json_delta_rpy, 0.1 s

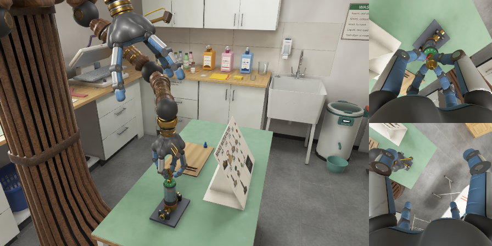R 713 -292 647, 34 -3 -94, -16 -99 -3, 195, tips 0 -110 179, 109 0 179, 0 109 179, -109 0 179. L 683 -108 211, 0 0 -100, -5 -100 0, 24, tips 0 24 178, 28 0 177, 0 -20 178, -24 0 178. Base. Camera 1048 -891 847, -32 84 -43, 94 35 0

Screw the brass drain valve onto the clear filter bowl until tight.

{"left": {"position": {"x": 0.9, "y": -0.2, "z": -1.3}, "grip": 0.05}}
